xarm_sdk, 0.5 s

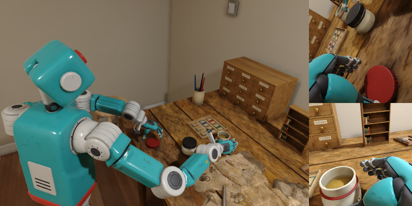R 398 -483 803, 87 12 -48, 20 -97 12, 63, tips 10 -8 81, 14 70 82, 3 70 83, -8 70 80, -19 69 67. L 325 -195 800, 0 0 -100, -50 87 0, 63, tips 10 8 81, 14 -69 82, 2 -70 83, -8 -70 81, -19 -69 68. Camera -308 -426 1403, 80 28 -54, 33 -95 -1
right.set_servo_cartesian([398.2, -483.2, 802.5, 165.9, -60.3, 24.1])
right.set_gripper_position(850)
right.move_thumb(10.1, -7.6, 80.9)
right.move_index(14.4, 69.9, 81.9)
right.move_middle(2.9, 69.7, 82.9)
right.move_ring(-8.1, 70.5, 80.3)
right.move_little(-18.9, 69.1, 67.3)
left.set_servo_cartesian([324.6, -195.1, 799.8, -179.7, 0.1, -150.3])
left.set_gripper_position(850)
left.move_thumb(10.1, 8.0, 81.2)
left.move_index(13.9, -68.7, 82.3)
left.move_middle(2.4, -69.7, 82.7)
left.move_ring(-8.5, -70.5, 80.7)
left.move_little(-19.0, -68.6, 67.6)

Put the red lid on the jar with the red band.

right.set_servo_cartesian([426.8, -477.1, 781.2, 165.0, -60.1, 24.5])
right.set_gripper_position(801)
right.move_thumb(10.1, -0.6, 81.9)
right.move_index(13.4, 63.9, 82.9)
right.move_middle(2.9, 64.7, 82.9)
right.move_ring(-8.1, 65.5, 80.3)
right.move_little(-17.9, 65.1, 69.3)
left.set_servo_cartesian([326.6, -194.6, 770.5, -179.7, 0.1, -150.3])
left.set_gripper_position(829)
left.move_thumb(10.1, 3.0, 82.2)
left.move_index(13.9, -65.7, 83.3)
left.move_middle(2.4, -64.7, 82.7)
left.move_ring(-8.5, -65.5, 80.7)
left.move_little(-18.0, -65.6, 69.6)
